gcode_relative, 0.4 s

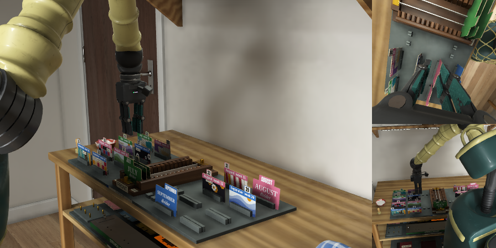R 722 25 145, -1 -1 -100, -93 36 0, 24. Camera -486 -1029 541, 80 56 -24, 57 -82 -2

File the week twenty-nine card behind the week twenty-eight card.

G91 G1 X63.6 Y71.9 Z-7.8 A0.3 B-0.1 C0.0 S24.0
